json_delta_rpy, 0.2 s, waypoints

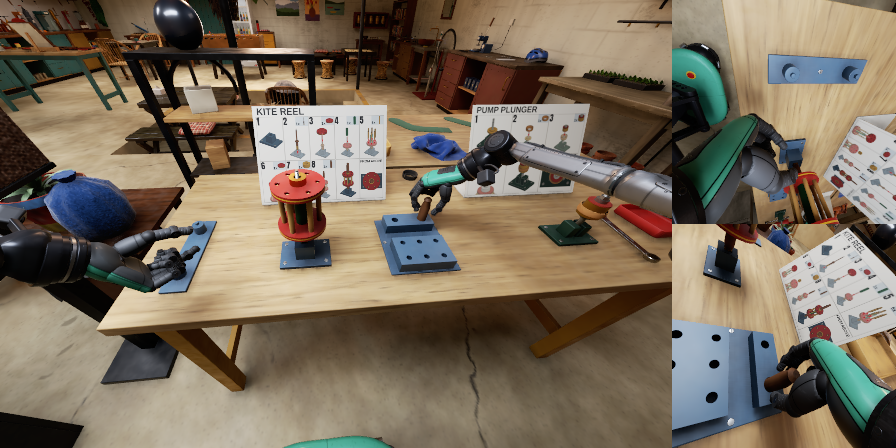R 642 -310 854, 0 0 -100, 56 83 0, 31, tips 15 24 125, 24 70 125, 6 70 126, -10 40 66, -21 39 60. L 479 240 933, 68 -72 -14, 9 -11 99, 18, tips 15 -24 125, 15 -70 126, 6 -43 74, -10 -40 66, -22 -39 59. Base. Head -5 32. Camera 170 -8 1248, 73 -7 -68, -9 -100 2

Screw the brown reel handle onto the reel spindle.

{"right": {"position": {"x": -0.3, "y": 0.2, "z": -0.7}, "rotation": {"roll": -0.1, "pitch": 0.2, "yaw": -0.6}, "grip": 0.18, "thumb": {"thumb_x": 1.0, "thumb_y": 13.0, "thumb_z": -3.0}, "index": {"index_x": 0.0, "index_y": -6.0, "index_z": -1.0}, "middle": {"middle_x": 0.0, "middle_y": -6.0, "middle_z": -2.0}, "ring": {"ring_x": 0.0, "ring_y": 1.0, "ring_z": -2.0}, "little": {"little_x": 0.3, "little_y": 0.5, "little_z": -0.7}}, "left": {"position": {"x": 0.0, "y": -0.1, "z": 0.0}, "thumb": {"thumb_x": 0.0, "thumb_y": -0.6, "thumb_z": -0.1}, "index": {"index_x": 0.2, "index_y": -0.3, "index_z": 0.1}, "middle": {"middle_x": -0.6, "middle_y": -0.3, "middle_z": 0.2}, "ring": {"ring_x": -0.1, "ring_y": 0.7, "ring_z": -0.3}, "little": {"little_x": 0.2, "little_y": 0.0, "little_z": 0.0}}, "head": {"pan": 0.2, "tilt": -0.1}}
